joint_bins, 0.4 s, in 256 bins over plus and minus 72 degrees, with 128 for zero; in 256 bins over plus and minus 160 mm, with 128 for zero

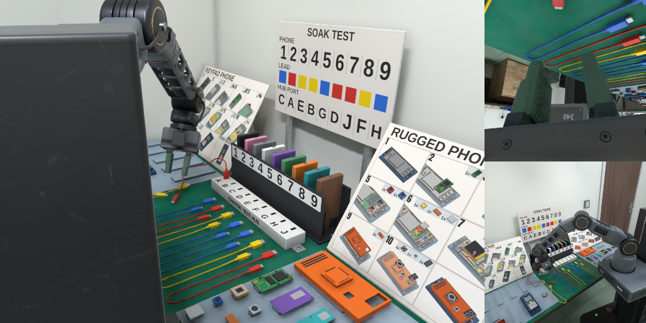R joints 26 56 77 3 76 -11, 478 -194 894, -40 26 -88, -31 -94 -14, 32. Torso joints 548. Base. Camera -443 -107 1307, 88 -25 -39, -28 -96 0

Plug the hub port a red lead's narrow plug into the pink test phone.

125 150 97 126 162 144 87 128 128 128 128
